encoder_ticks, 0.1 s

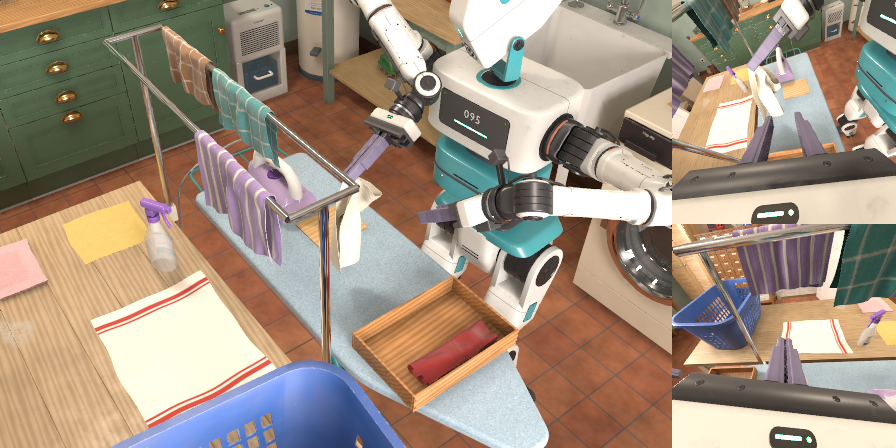R joints 149 17 -117 129 -111 70 133, 482 -49 1204, 88 2 -48, -12 -96 -25, 2. L joints 127 65 -112 104 -31 66 111, 430 150 1194, 4 -79 -61, -98 8 -16, 40. Torso joints 397. Base. Camera 1276 843 2102, -49 -58 -66, -76 65 -1
3740,2236,718,3519,785,2843,3562,2,3494,2792,773,3228,1700,2797,3312,40,397,0,0,2048

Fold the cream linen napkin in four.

3739,2225,701,3537,733,2845,3553,3,3484,2800,772,3226,1706,2798,3301,40,397,0,0,2048
